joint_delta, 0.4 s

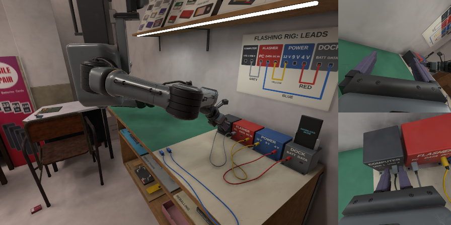R joints 80 35 -96 99 -39 -31 -69, 609 -56 60, 59 32 -74, 47 -88 0, 25. L joints -42 18 5 136 -4 -7 -135, 411 259 104, 98 -19 -7, -13 -87 47, 94. Torso joints 404. Base. Camera 256 -880 478, 6 93 -36, 100 -8 -3

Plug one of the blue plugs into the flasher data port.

R531575507571496593410500 L499500500500500500500500 B500500500
